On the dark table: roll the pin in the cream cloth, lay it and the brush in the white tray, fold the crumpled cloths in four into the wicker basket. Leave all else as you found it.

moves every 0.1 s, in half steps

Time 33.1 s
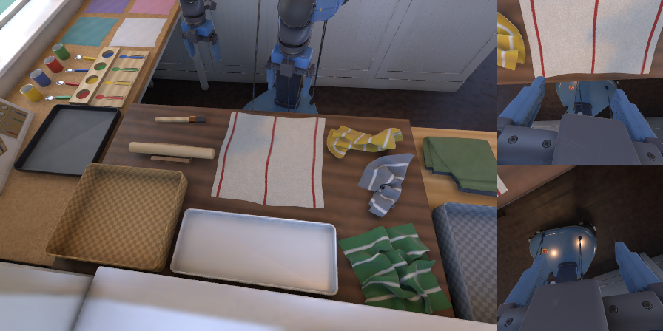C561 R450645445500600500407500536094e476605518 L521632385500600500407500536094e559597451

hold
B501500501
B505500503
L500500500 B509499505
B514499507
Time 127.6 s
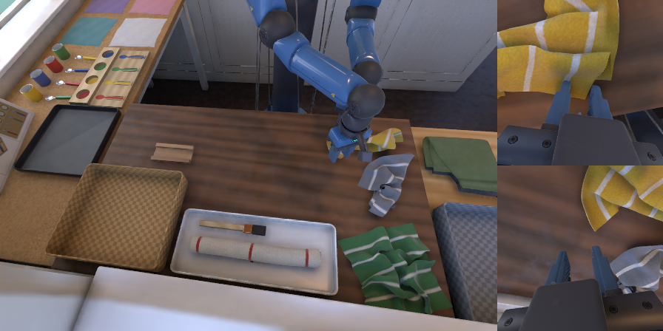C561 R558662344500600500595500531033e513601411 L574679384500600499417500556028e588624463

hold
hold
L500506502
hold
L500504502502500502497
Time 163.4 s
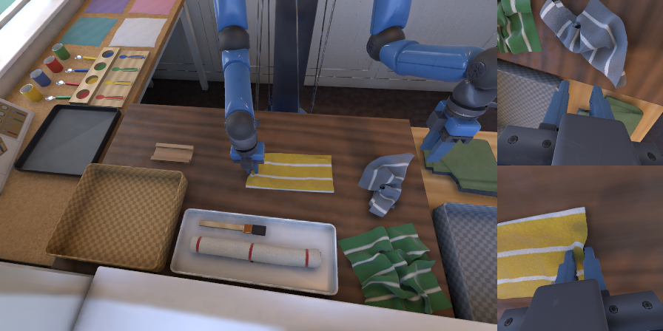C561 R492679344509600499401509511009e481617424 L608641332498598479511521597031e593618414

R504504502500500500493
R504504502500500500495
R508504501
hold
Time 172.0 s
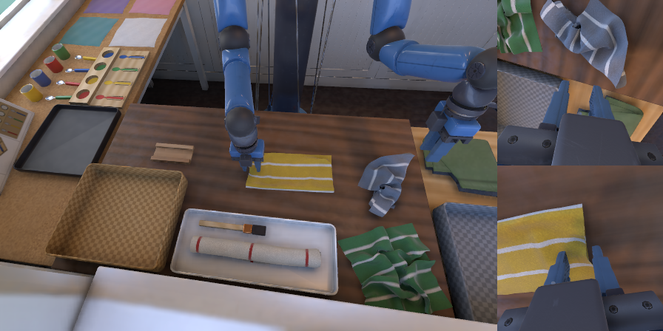C561 R492675344506600499401506512034e482617425 L608641332498598479511521597031e593618414

R516500497501500512500
R512506497
R506514500
R502514502
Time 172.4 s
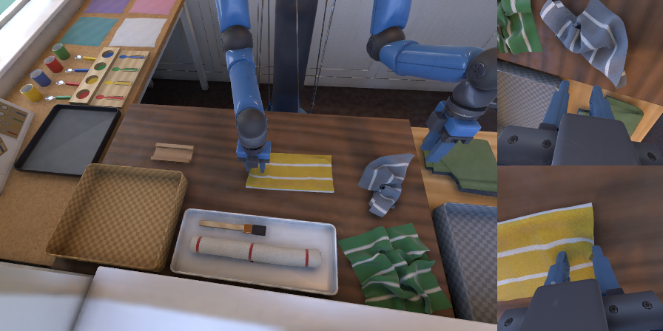C561 R495677344501600499401501512034e484617423 L608642332498598479511521597031e593618414

R500510502
R500506500502500502500
R500502500
R500500500500500500500
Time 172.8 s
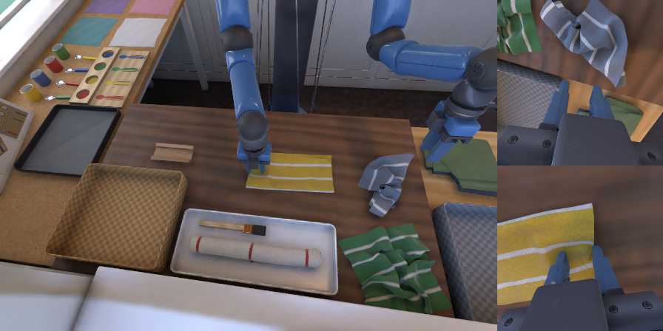C561 R495678344500600500401500512034e484616423 L608641332498598479511521597031e593618414

hold
hold
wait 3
R500504500
R500506500
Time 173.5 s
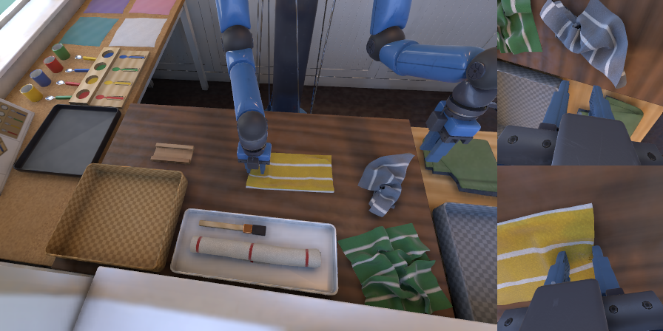C561 R495679344500600500401500512034e484616423 L608642332498598479511521597031e593618414

R500506500
hold
hold
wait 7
R500508500500500500497
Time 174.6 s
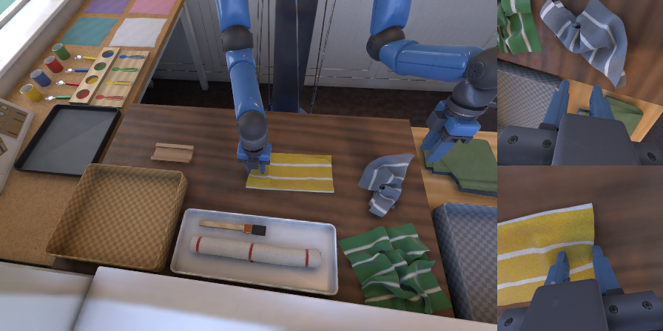C561 R495679344500600500401500512034e484616423 L608641332498598479511521597031e593618414

R500506500
hold
hold
hold
hold
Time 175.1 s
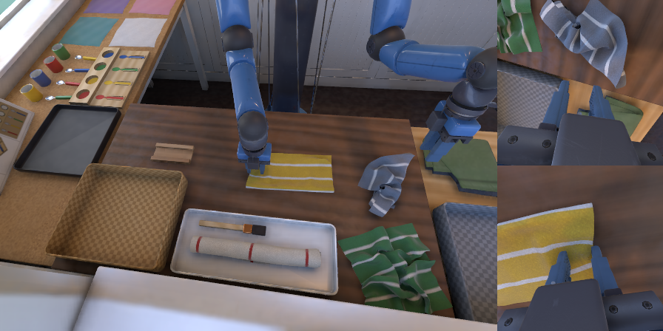C561 R495679344500600500401500512032e484616423 L608641332498598479511521597031e593618414

R502506502500498498497
hold
R504508500500500498496
hold
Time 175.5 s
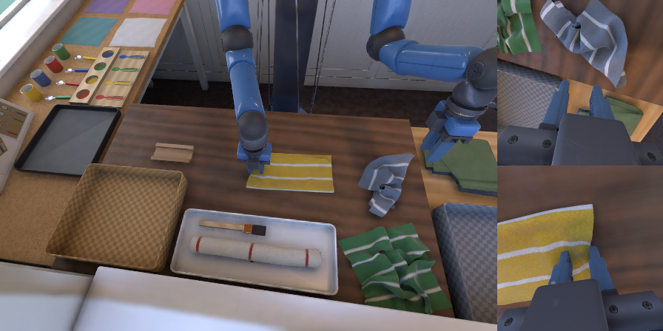C561 R495679344500600500401500511026e484616423 L608641332498598479511521597031e593618414

R506506502500500500496
hold
R506506500500500498496
hold
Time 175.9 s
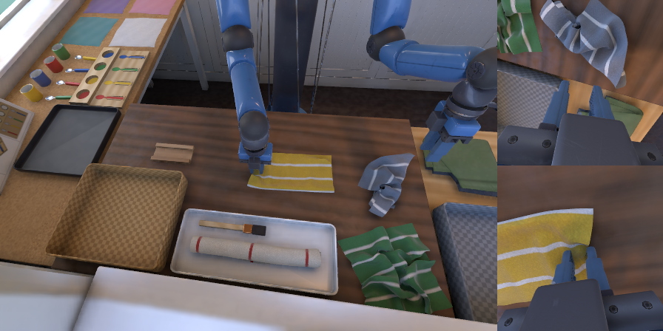C561 R496679344500600500401500512020e484616423 L608641332498598479511521597031e593618414

R506508500500500500496
R506506500
R506506502500500498496
R506506502
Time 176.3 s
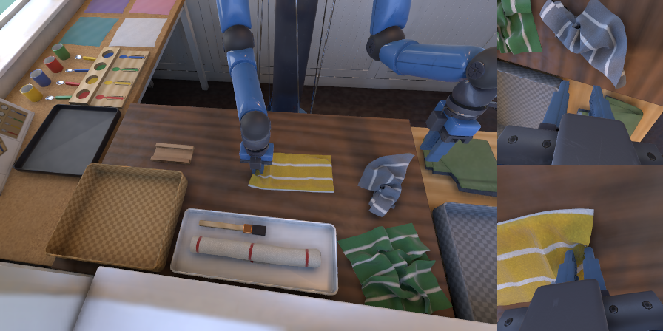C561 R496679344500600499401500512014e484616423 L608641332498598479511521597031e593618414

R504506502502500500493
R506506500502500500493
R506506500
R508506501
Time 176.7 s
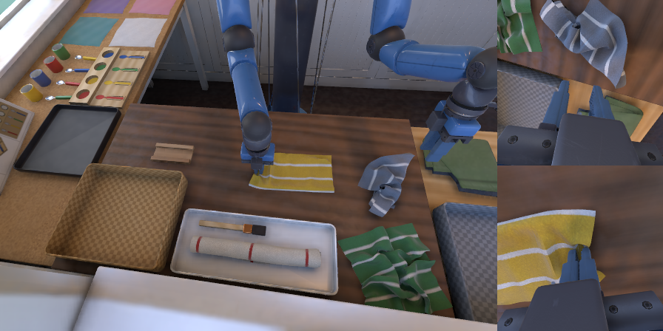C561 R497679343500600500401500512006e485616422 L608641332498598479511521597031e593618414

R510506501
hold
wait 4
R502504500
hold
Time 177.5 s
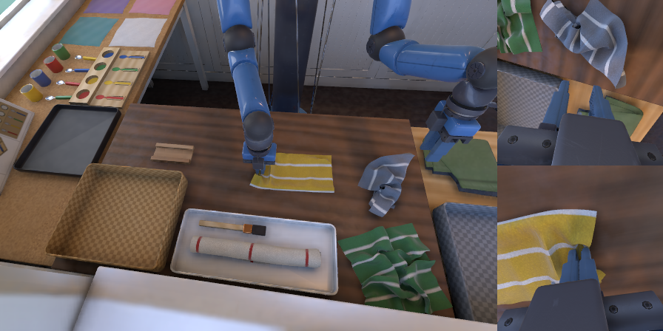C561 R498679343500600500401500512005e485616422 L608641332498598479511521597031e593618414

R500502500
hold
R500502500
R500500500
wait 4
R502492500
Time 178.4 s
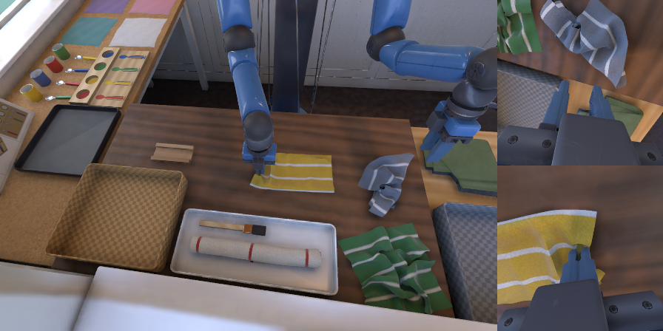C561 R498678343500600500401500512004e485616422 L608641332498598479511521597031e593618414

R504484500498498500500
R506474500498496500495
R508468499500494500500
R510464497498492500500
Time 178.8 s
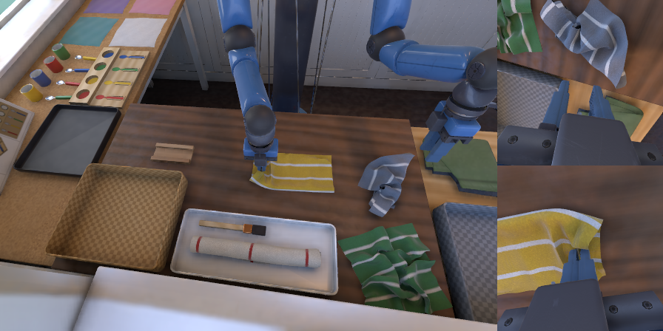C561 R500672343500600499400500508002e485616422 L608641332498598479511521597031e593618414

R512464497498492500500
R512464497498492500500
R514466495496492500500
R514466497496492502500
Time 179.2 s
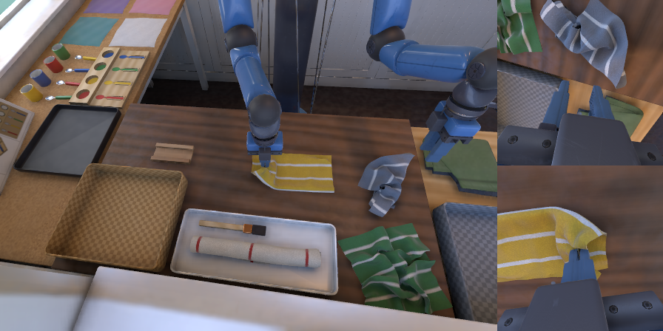C561 R503665342500600497400500502002e486616422 L608642332498598479511521597031e593618414

R512466497496492502500
R510472497496494500500
R508482497498496500500
R504490500
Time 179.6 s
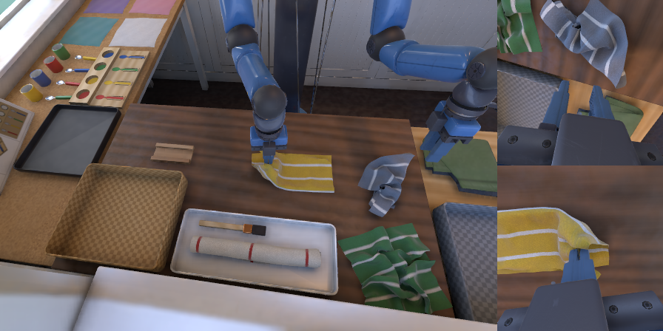C561 R505659342499600495400499498002e488615422 L608641332498598479511521597031e593618414

hold
hold
hold
hold
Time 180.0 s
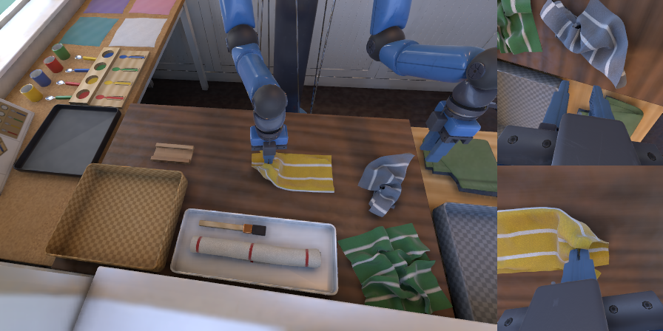C561 R505659342499600495400499498002e488615422 L608642332498598479511521597031e593618414

R496506500500500496500
R494512502501502492500
R490518503503506488500
R486520503503508484500
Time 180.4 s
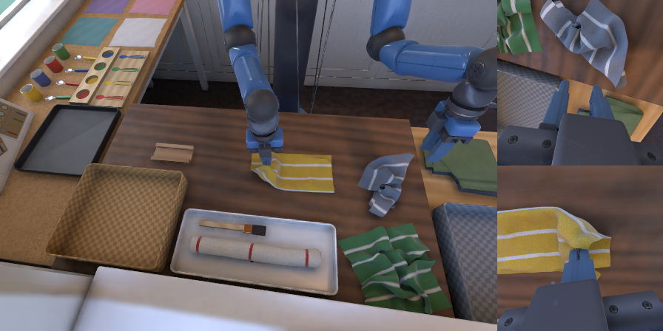C561 R503662342506600496400506501002e486616422 L608642332498598479511521597031e593618414

R486522503503508482500
R486524503503508482500
R486524505501506484500
R486522505501506484500
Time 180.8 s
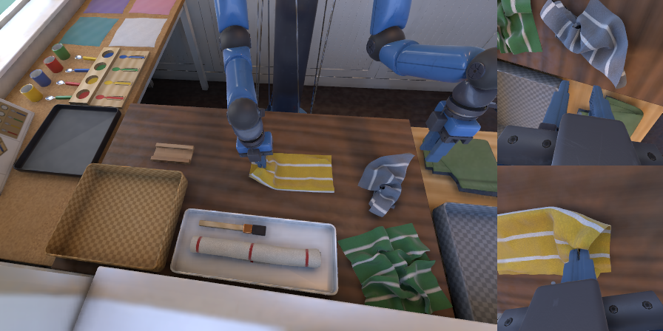C561 R500668343519598497402519506002e482617424 L608642332498598479511521597031e593618414

R486522503501506482500
R484520503499504480500
R484520505499502480500
R484520505499502480500
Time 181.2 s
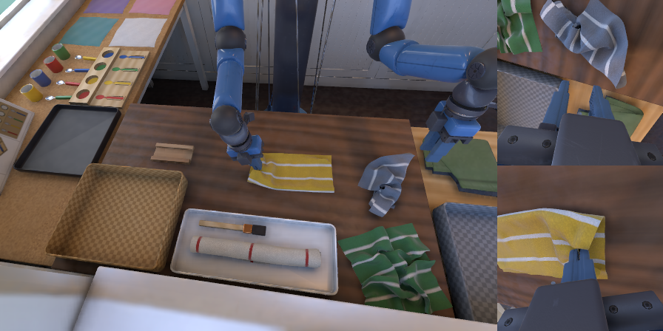C561 R497672344534594496406534509002e478618426 L608642332498598479511521597031e593618414

R484522505499502480500
R484520503499502482500
R488514503499502486500
R492508503499502488500
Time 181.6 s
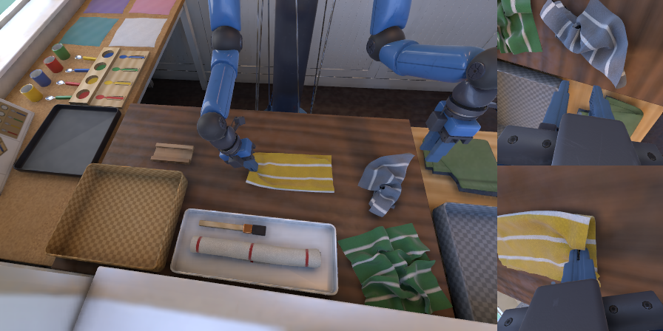C561 R494676344545589495411545510002e475618427 L608642332498598479511521597031e593618414

R494504500
hold
hold
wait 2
R498500502500500500512
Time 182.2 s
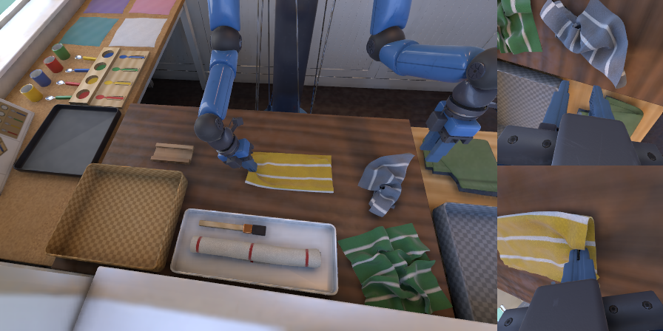C561 R493677344547588495412547510002e475618427 L608642332498598479511521597031e593618414

R496498502500498500520
R490496503
R482494501500500500521
R478496503500500504500
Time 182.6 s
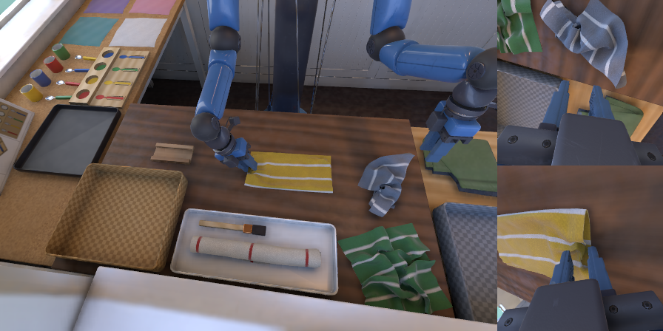C561 R490676345546589495412547510023e474618427 L608642332498598479511521597031e593618414

R476496504501500508500
R476496504501500510500
R478494503501500510505
R480494503501500510500
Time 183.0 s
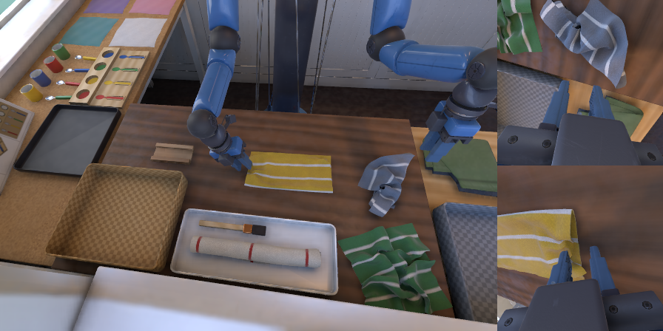C561 R485675346540592495409540510028e473618427 L608642332498598479511521597031e593618414

R482490501501500512505
R488484501501500512500
R494480500501500512504
R496480502503500512500
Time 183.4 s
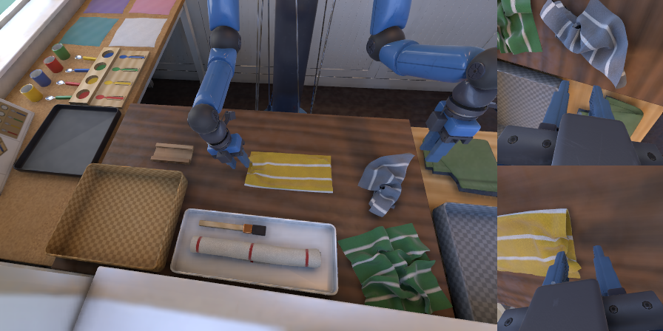C561 R483671346531595496406531510037e474618427 L608642332498598479511521597031e593618414

R498478500503500510503
R498482500501500508500
R498488500500500506500
hold
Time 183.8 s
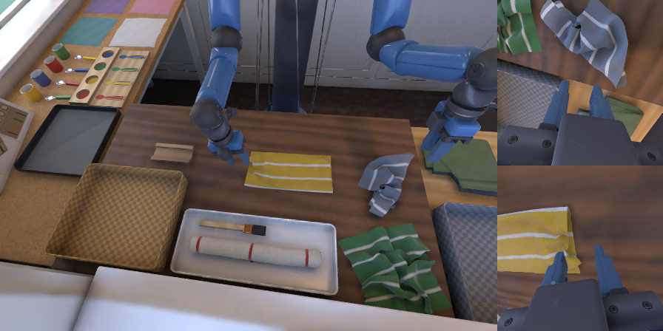C561 R483668346526597497404526511040e475618427 L608642332498598479511521597031e593618414

R500498500
hold
hold
R510496499500500504503
R520494499501500508510
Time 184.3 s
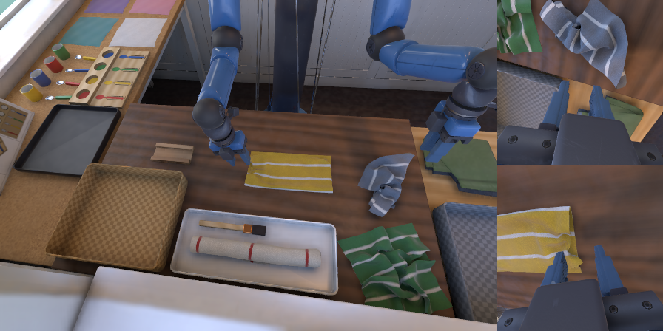C561 R484668346524597497404524511040e475618427 L608641332498598479511521597031e593618414

R532492496501500510500
R542490495501502512509
R546490495501502514500
R546492497501500514504
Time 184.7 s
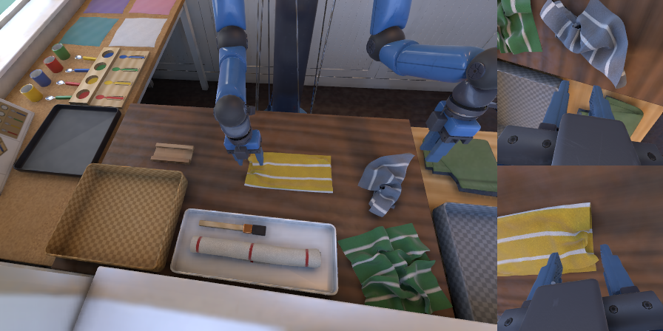C561 R493666345514599498402515512059e480618425 L608642332498598479511521597031e593618414

R546498497503500510500
R548502497503500508503
R548504495501498508500
R548504497501498508503
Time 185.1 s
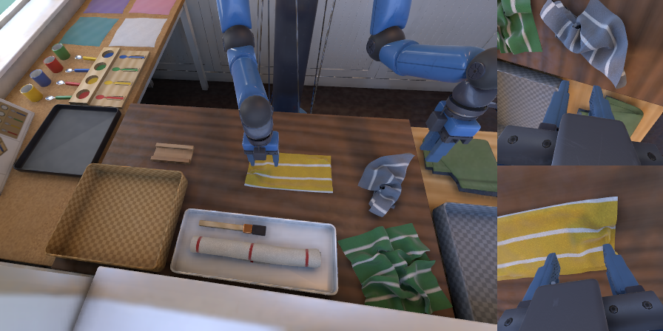C561 R503666344508600499401508511065e485616423 L608642332498598479511521597031e593618414

R548504497500498506500
R548504495500500506503
R548504495501500508500
R546506495501498508500
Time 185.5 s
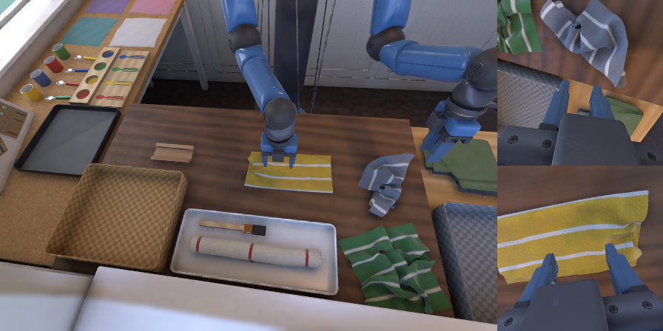C561 R514668343502600500401502510068e490614420 L608642332498598479511521597031e593618414

R544512495
R540520497500500502500
R530530498500500502500
R516538499
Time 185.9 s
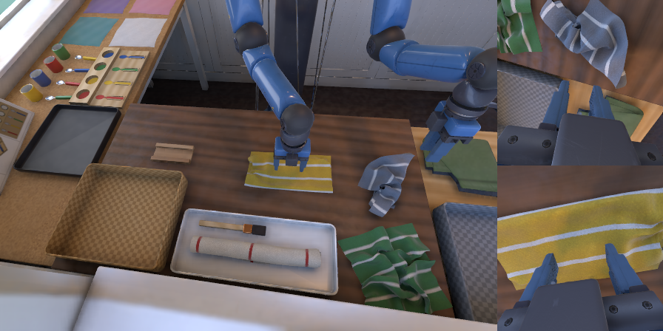C561 R522673342499600500401499510068e494612417 L608642332498598479511521597031e593618414

R508536499
R502526500
R500512500
hold
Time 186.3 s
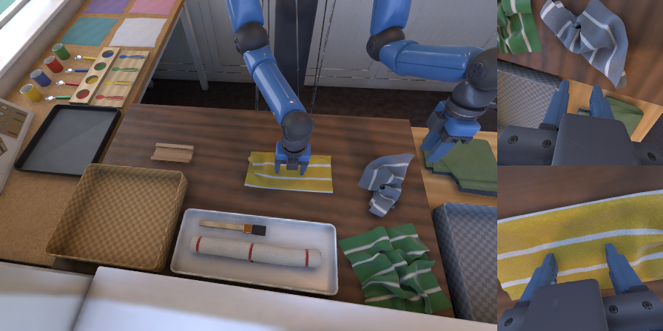C561 R522678342500600500401500510068e495611417 L608642332498598479511521597031e593618414

hold
R498500500
R498502500
R500504500
R500506500
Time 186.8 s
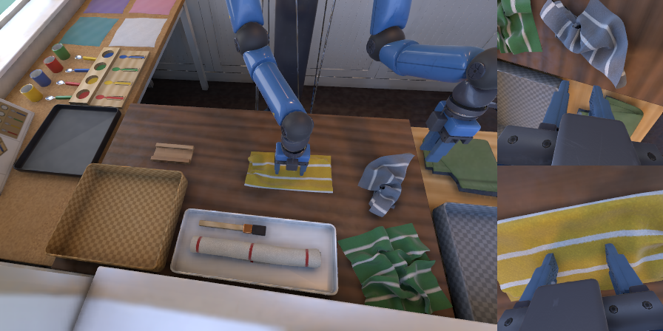C561 R522679342500600500401500510068e495611417 L608642332498598479511521597031e593618414

R500506500
R500506502
hold
R500506500500500500503
hold
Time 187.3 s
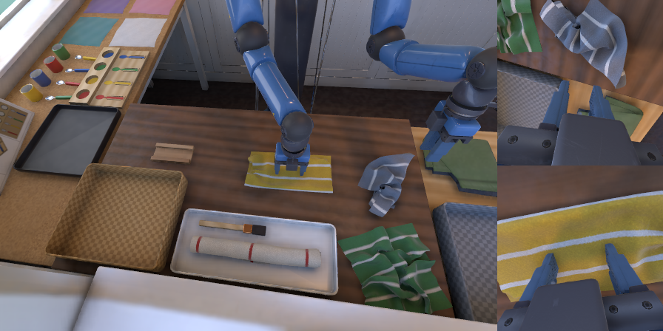C561 R522679342500600500400500510068e495611416 L608641332498598479511521597031e593618414

R500508502
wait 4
R500506502500500500496
hold
hold
hold
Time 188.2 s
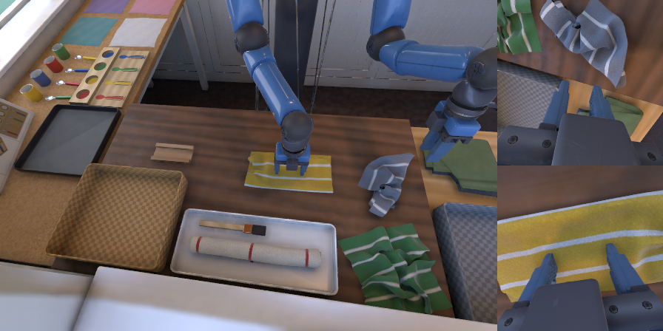C561 R522679342500600499401500510070e495611417 L608641332498598479511521597031e593618414

hold
hold
R498508502502500500496
hold
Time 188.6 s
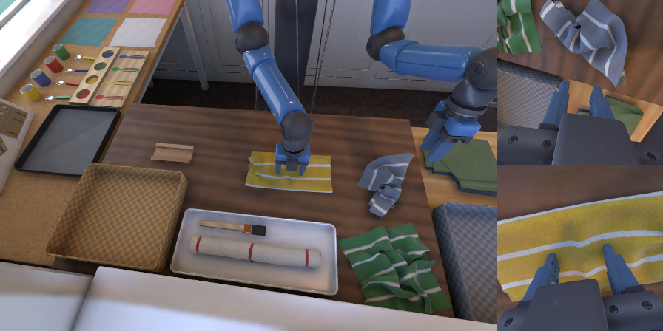C561 R522679342500600500401500510063e495611416 L608641332498598479511521597031e593618414

hold
R500506502
R500506502500500500496
R498508502
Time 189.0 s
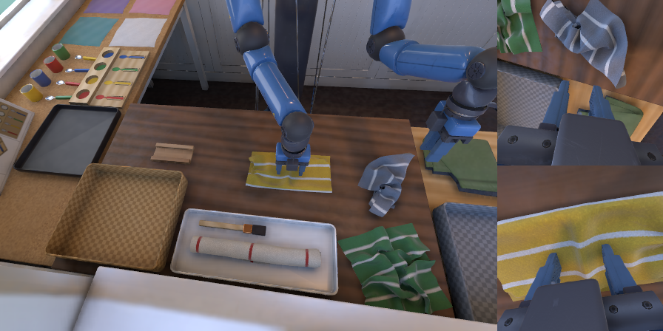C561 R522679342500600500401500510059e495611416 L608641332498598479511521597031e593618414

hold
R498508502500500500497
hold
hold
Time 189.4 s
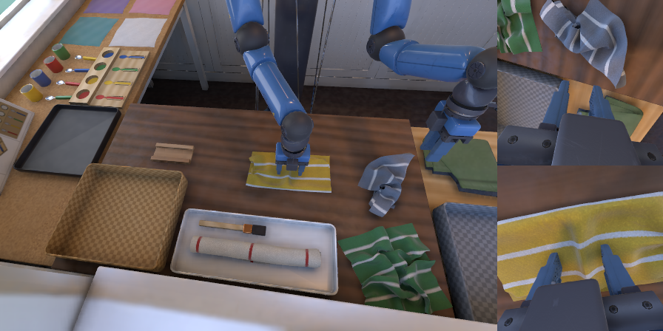C561 R522679342500600499401500510057e495611417 L608641332498598479511521597031e593618414

R498506502502500500497
hold
R500508502500500500497
hold
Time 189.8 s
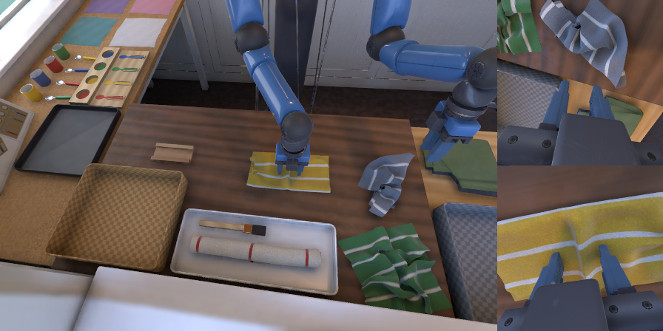C561 R522679342500600499401500510052e495611416 L608641332498598479511521597031e593618414

R500506502
hold
R500506502500500500496
hold
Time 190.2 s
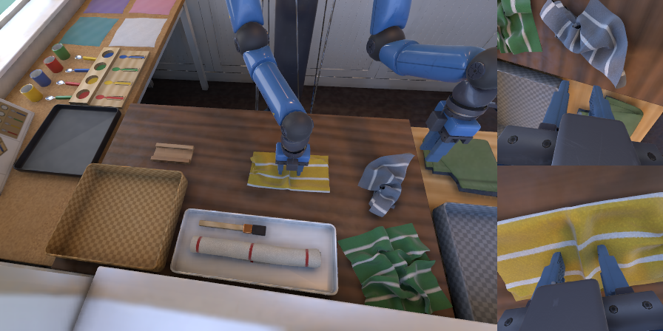C561 R522679342500600499401500510048e495611417 L608641332498598479511521597031e593618414

R498506502502500500497
hold
R500506502500500500497
hold
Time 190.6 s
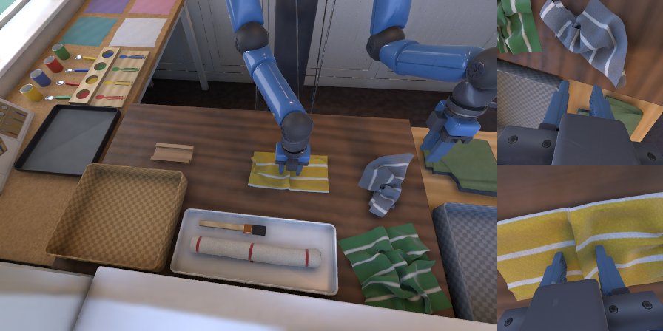C561 R522679342500600499401500510042e495611416 L608641332498598479511521597031e593618414

hold
hold
R498506502500500500497
hold
hold
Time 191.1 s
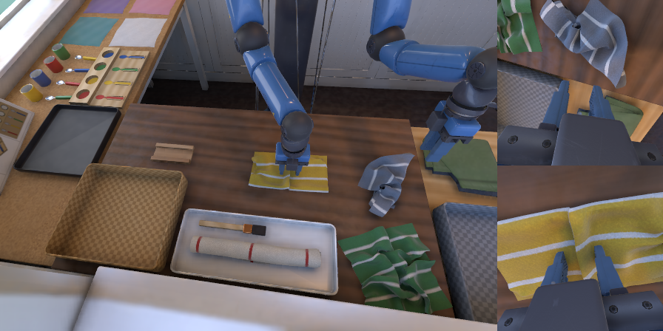C561 R522679342500600499401500510040e495612417 L608641332498598479511521597031e593618414

hold
R500506502502500500496
hold
hold
hold
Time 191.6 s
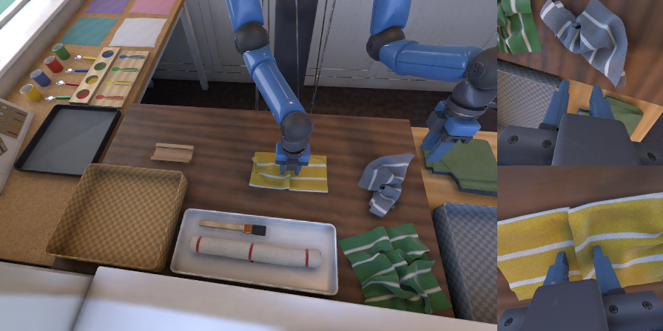C561 R522679342500600500401500510036e495611416 L608641332498598479511521597031e593618414

R498506502500500500496
hold
R500508502500500502497
hold
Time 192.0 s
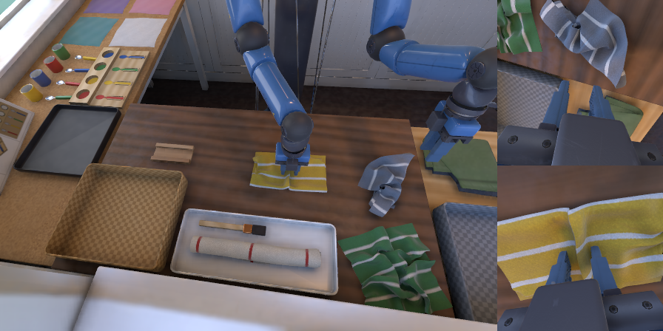C561 R522679342500600500401500510030e495611416 L608641332498598479511521597031e593618414

R498506502500500500497
hold
hold
R498508502
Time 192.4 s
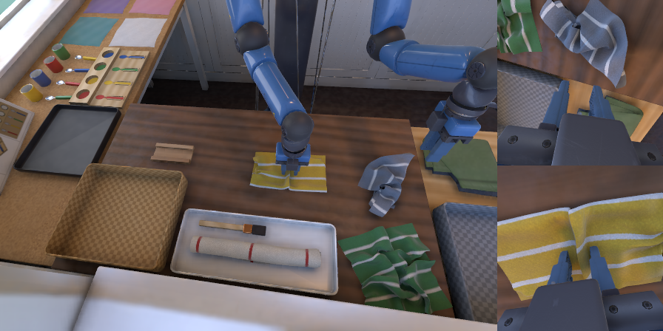C561 R522679342500600499401500510028e495611417 L608641332498598479511521597031e593618414

R498508502502500500496
R498506502
hold
hold
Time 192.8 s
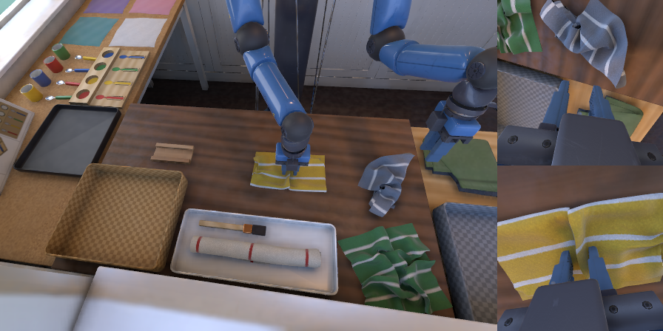C561 R522679342500600500401500510025e495611416 L608641332498598479511521597031e593618414

R498508502500500500496
hold
R498506502
hold
R500506502500500502496
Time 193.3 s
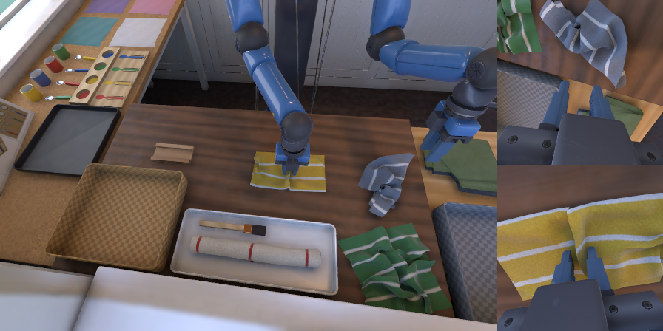C561 R522679342500600500401500510021e495611416 L608641332498598479511521597031e593618414

hold
R498508502500500500497
R498506502
R498506502502500500497
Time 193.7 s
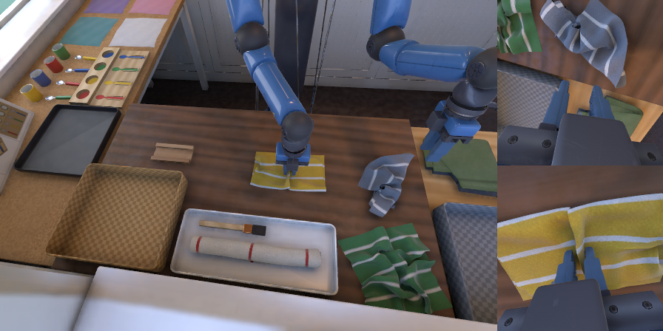C561 R522679342500600499401500510016e495611417 L608641332498598479511521597031e593618414

hold
hold
hold
R498506502500500500493
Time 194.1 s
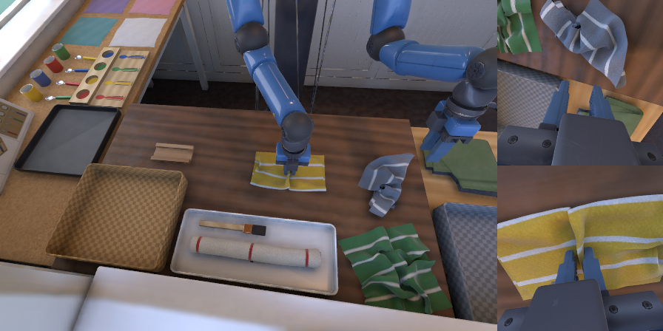C561 R522679342500600500401500510014e495611416 L608641332498598479511521597031e593618414

R498506502500500500493
hold
hold
hold
R500508502
hold
R498506502
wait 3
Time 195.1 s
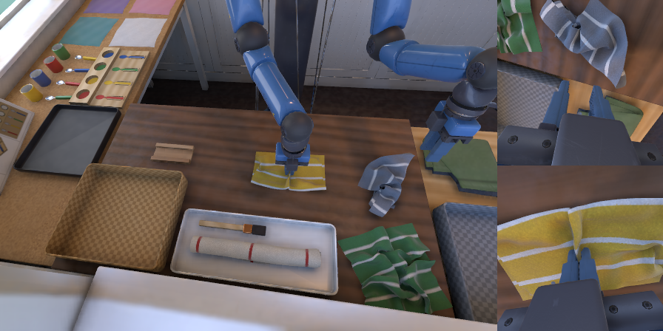C561 R522679342500600500401500510005e495611416 L608641332498598479511521597031e593618414

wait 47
R500504502
R498502502
hold
R500502500
hold
hold
